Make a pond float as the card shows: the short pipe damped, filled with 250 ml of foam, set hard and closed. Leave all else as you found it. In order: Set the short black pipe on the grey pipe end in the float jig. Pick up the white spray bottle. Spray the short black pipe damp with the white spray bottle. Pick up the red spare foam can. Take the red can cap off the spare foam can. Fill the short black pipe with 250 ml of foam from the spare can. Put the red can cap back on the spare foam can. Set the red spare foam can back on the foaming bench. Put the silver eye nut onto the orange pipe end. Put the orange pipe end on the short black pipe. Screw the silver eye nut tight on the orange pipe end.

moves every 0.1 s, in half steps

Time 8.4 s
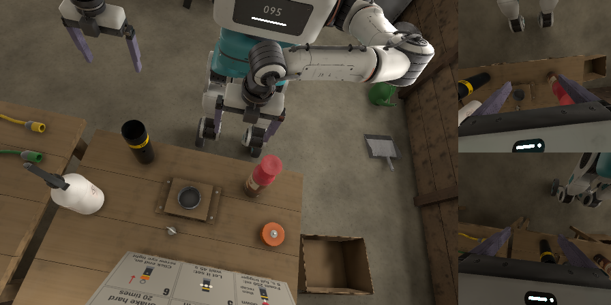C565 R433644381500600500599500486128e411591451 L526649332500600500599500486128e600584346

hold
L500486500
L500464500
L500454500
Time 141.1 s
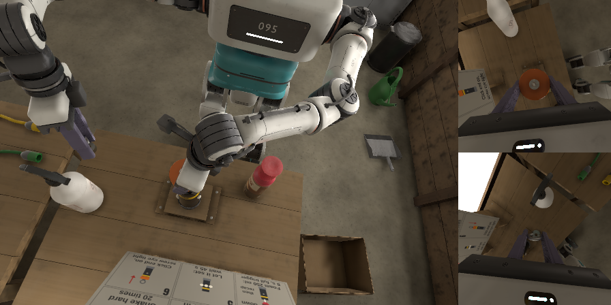C565 R436633309505598480472521594037e413591391 L489648300476597508531500595074e568603330

hold
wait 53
L498518501
L498536501
L500536500
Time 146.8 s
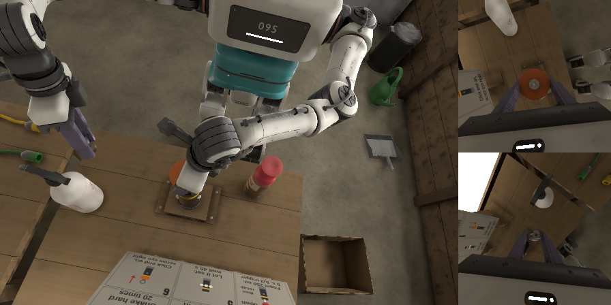C565 R436633309505598480472521594037e413591391 L488652300476597508531500595074e569605330

L500526500
L506514498
L510508497501500502500
L509504495503500508500
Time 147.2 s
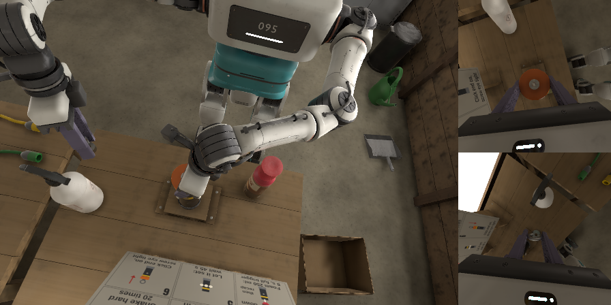C565 R436633309505598480472521594037e413591391 L490657299475597508531500595074e571608329

L506502498504500512500
L504502499504500515500
L503504500504500515500
L497508500e516508495
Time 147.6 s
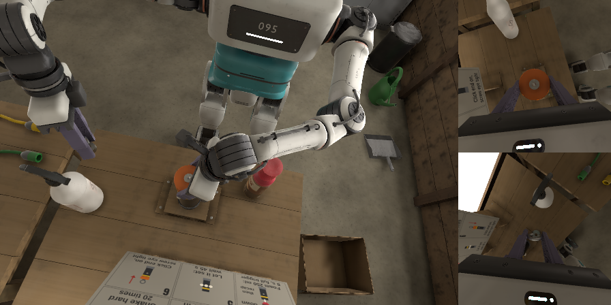C565 R436633309505598480472521594037e413591391 L490657299465593511531501595074e578613326

Re501494502 L494514502
L494520502500500500500
L498528501
L502534499
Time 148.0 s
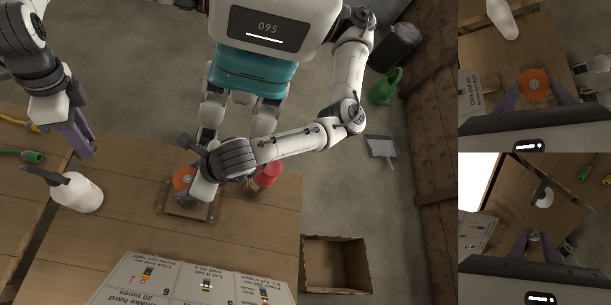C565 R436633309505598480472521594037e413590391 L490660299464593511531501595074e579614326

L500538500
L500534500
L500532500
hold
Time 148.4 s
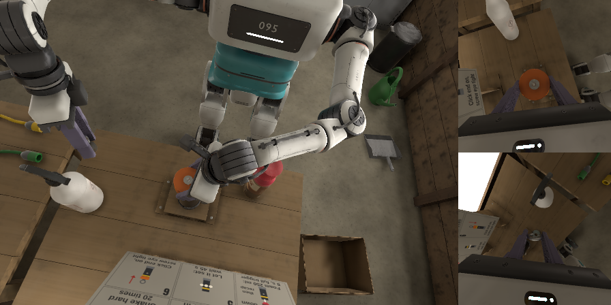C565 R436633309505598480472521594037e413590391 L490662299463592511531501595074e579615326

hold
L500540500
L500550500502500493500
L500556500
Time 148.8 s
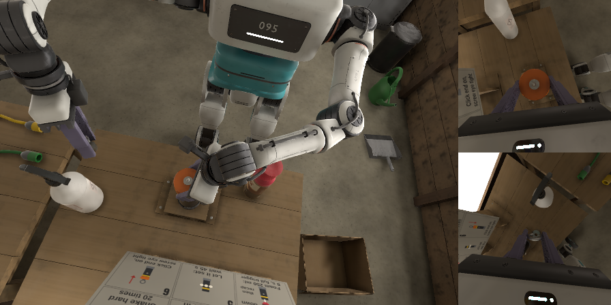C565 R436633309505598480472521594037e413590391 L490664299464593511531501595074e579616326

L501554502
hold
L500550500
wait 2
L500556500501500494500
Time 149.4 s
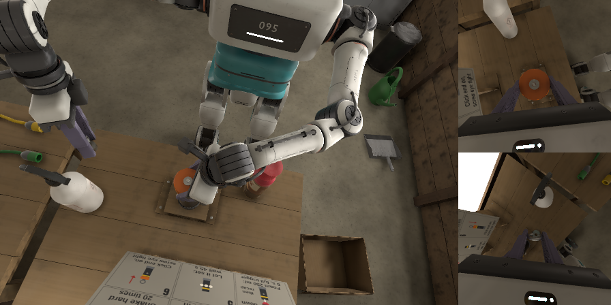C565 R436633309505598480472521594037e413590391 L490664299464593512531500595074e578616326

L500560500
hold
hold
L500544500
L500528500500500497500
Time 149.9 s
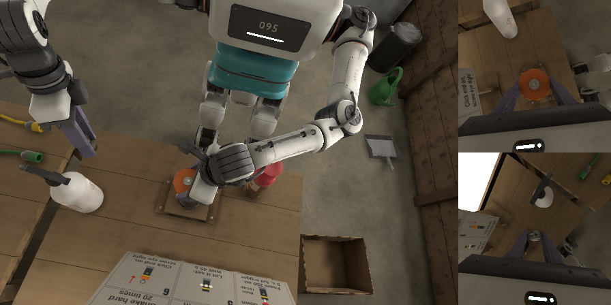C565 R436633309505598479472521594037e413590391 L490664299464593512531500595074e578616326

L500514500
L500504500500500500526
L500502500
hold
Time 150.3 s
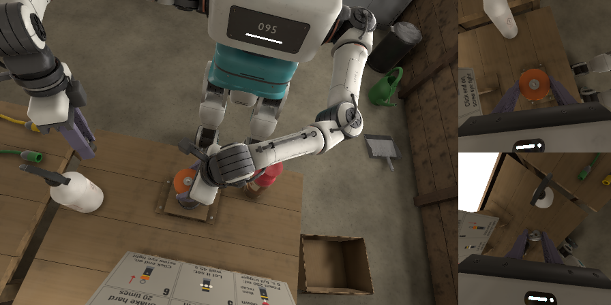C565 R436633309505598480472521594037e413590391 L490664299464593512531500595074e579616326

hold
hold
L500500500
L503496500
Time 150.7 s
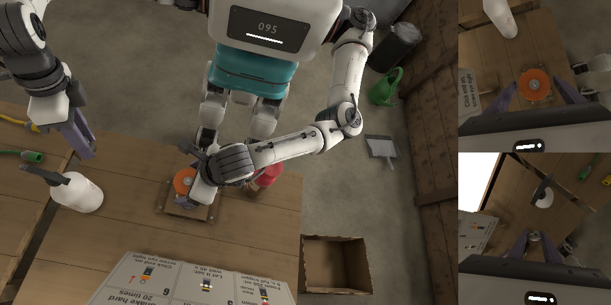C565 R436633309505598480472521594037e413590391 L490664299464593512531500595100e579616326

L509474498
L516450495499500498510
L519438492496504498500
L522440493493508498500e509462495
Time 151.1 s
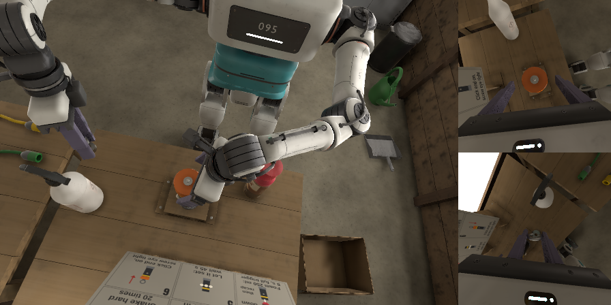C565 R436633309505598480472521594037e413590391 L493653298465593510533502594110e580612325

L518462496486514495500e508466497
L510484500479522493500
L505496504477524493500
L504498505475524491500
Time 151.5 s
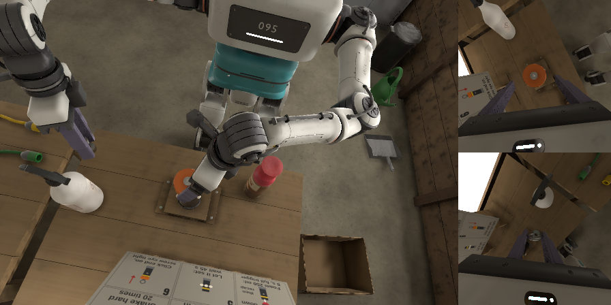C565 R436633309505598480472521594037e413590391 L495649298471596500548514587110e582606325

L503500508477526490500
L502500509477526490500
L501502507475524491500
L501504507475524491500
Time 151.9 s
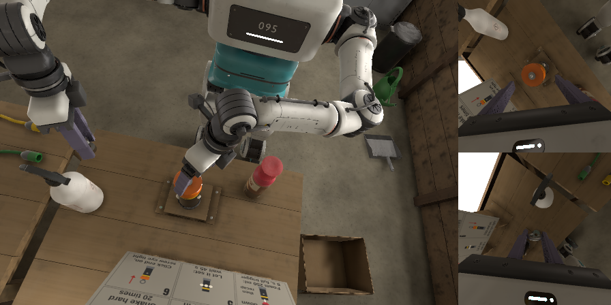C565 R436633309505598480472521594037e413590391 L496649300477596487565525572110e582604325

L503504508477524490500
L502502506477524490500
L501502504477524490500
L501504504477524490500
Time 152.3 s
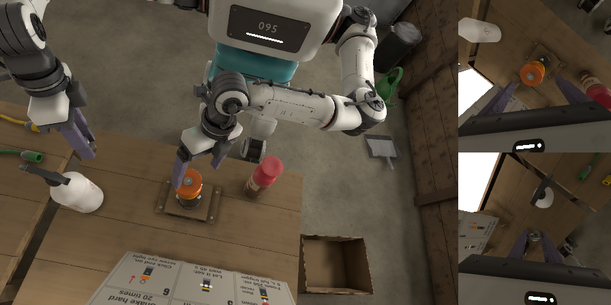C565 R436633309505598480472521594037e413590391 L496650301480594474579531553110e582603325

L500504503477524490500
L500502500475522491500
L501502502475522491500e506484501
L503500500477524490500
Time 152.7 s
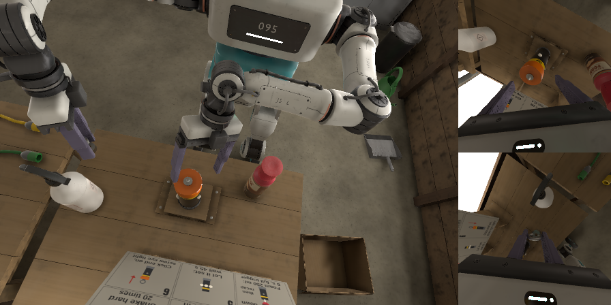C565 R436633309505598480472521594037e413590391 L496650302481589460589533531110e583600325

L503500500477524490500
L501500502475524491500
L504500502475522491500
L505498504477522490500
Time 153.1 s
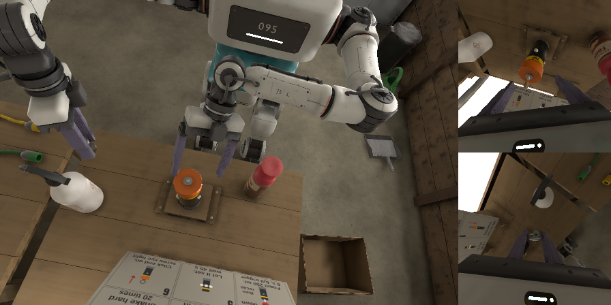C565 R436633309505598480472521594037e413590391 L497650302479582447595530509110e585598325

L505498506476522488500
L505498509475522491500
L508498514475524491500
R500500500 L509500518475524491500
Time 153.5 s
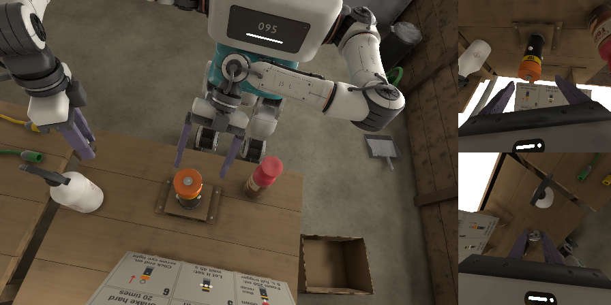C565 R436633309505598480472521594037e413590391 L498650304474572436596522486110e587596325

L507500522475522491500
R504500499 L507502525477522490500e504484502
R526504495 L506504528477524490500e504484502
R553508489 L506506528477526493500e502490503
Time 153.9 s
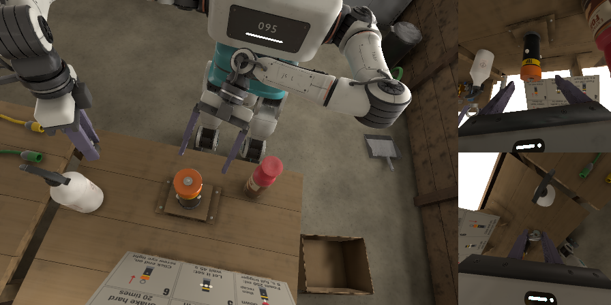C565 R440634308505598480472521594037e414590390 L500650310466562429593511465110e589593325

R575512485 L503506523477526493500
R588518482 L498510514478524492500
R593522483 L486522488485516494500
R596520484500500497500e529492459 L473532462492508496500
